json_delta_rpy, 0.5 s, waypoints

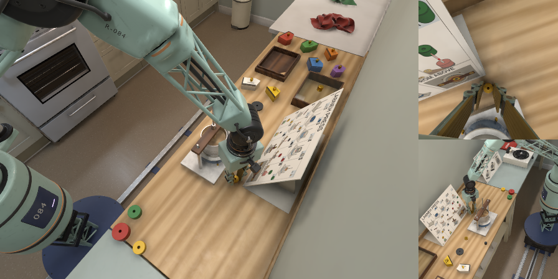R 845 162 828, 0 0 -100, -86 -50 0, 29. Base. Camera 788 -196 1626, -6 55 -83, 100 6 -3

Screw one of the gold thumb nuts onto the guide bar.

{"arm": {"position": {"x": -0.8, "y": 0.0, "z": 16.0}, "rotation": {"roll": 0.0, "pitch": 0.0, "yaw": 0.2}, "grip": 0.11}}
